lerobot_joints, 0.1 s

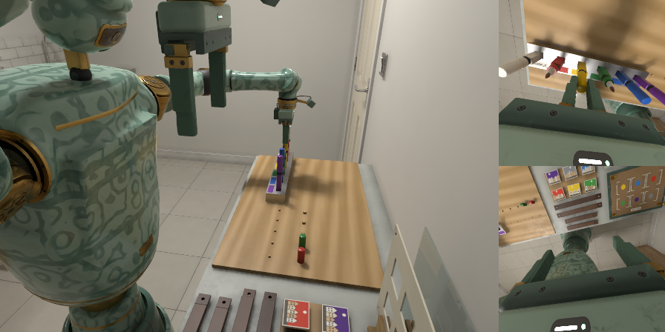R joints 149 36 -96 98 -97 136 -165, 377 -164 478, 0 0 -100, 0 -100 0, 110. L joints 71 85 -61 84 123 -110 -145, 418 584 161, 1 0 -100, 1 -100 0, 18. Torso joints 300. Base. Camera 512 -542 590, -18 88 -43, 98 20 -1
{"right_j1.pos": 148.8, "right_j2.pos": 36.1, "right_j3.pos": -96.3, "right_j4.pos": 97.9, "right_j5.pos": -97.0, "right_j6.pos": 136.2, "right_j7.pos": -164.9, "right_grip.pos": 100, "left_j1.pos": 71.0, "left_j2.pos": 84.7, "left_j3.pos": -61.2, "left_j4.pos": 84.3, "left_j5.pos": 123.2, "left_j6.pos": -110.3, "left_j7.pos": -144.9, "left_grip.pos": 16, "t1.pos": 299.9, "forward.pos": 0.0, "left.pos": 0.0, "turn_left.pos": 0.0}

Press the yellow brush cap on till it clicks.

{"right_j1.pos": 148.8, "right_j2.pos": 36.1, "right_j3.pos": -96.3, "right_j4.pos": 97.9, "right_j5.pos": -97.0, "right_j6.pos": 136.2, "right_j7.pos": -164.9, "right_grip.pos": 100, "left_j1.pos": 70.9, "left_j2.pos": 84.6, "left_j3.pos": -61.3, "left_j4.pos": 84.1, "left_j5.pos": 123.1, "left_j6.pos": -110.0, "left_j7.pos": -145.1, "left_grip.pos": 35, "t1.pos": 299.9, "forward.pos": 0.1, "left.pos": -0.2, "turn_left.pos": 0.0}
